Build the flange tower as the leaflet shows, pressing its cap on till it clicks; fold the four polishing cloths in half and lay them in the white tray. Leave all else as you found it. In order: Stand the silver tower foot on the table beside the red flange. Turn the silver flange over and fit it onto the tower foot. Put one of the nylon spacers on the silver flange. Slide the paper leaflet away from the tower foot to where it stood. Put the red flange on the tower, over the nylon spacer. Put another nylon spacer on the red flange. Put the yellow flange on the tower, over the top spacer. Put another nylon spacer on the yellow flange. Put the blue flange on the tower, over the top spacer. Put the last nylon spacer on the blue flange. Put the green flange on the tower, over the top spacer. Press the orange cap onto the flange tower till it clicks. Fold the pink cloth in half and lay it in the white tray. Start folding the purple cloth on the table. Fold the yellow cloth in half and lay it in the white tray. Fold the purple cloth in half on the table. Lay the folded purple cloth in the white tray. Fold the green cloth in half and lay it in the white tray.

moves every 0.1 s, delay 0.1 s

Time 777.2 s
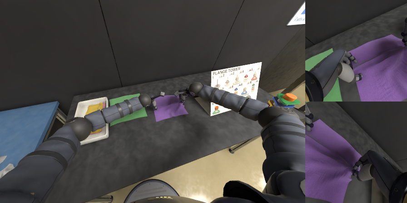C546 R555636384509600501481501598000t516539623i517553624m507545563r490543556l478541551e609575301 L506640376537593506517499401024t516479625i515425626m506457574r490460566l479461559e427589301 E492546

Lt499495500i500507500
L500504499t499495500i500508500
Lt499495499i500508499
Lt500494500i500510499
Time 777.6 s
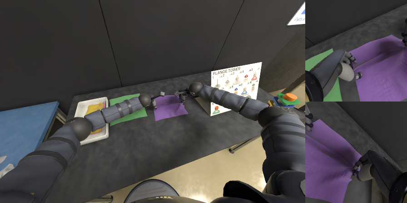C546 R555636384509600501481501598000t515539623i517553624m507545563r490543556l478541551e609575301 L506640377537593506517500401018t515475625i515427627m506457574r490460566l479461559e427589301 E492546

Lt500495500i500511499
Lt500496500i500509499
Lt500495500i501511499
L500505498t500494500i501511499
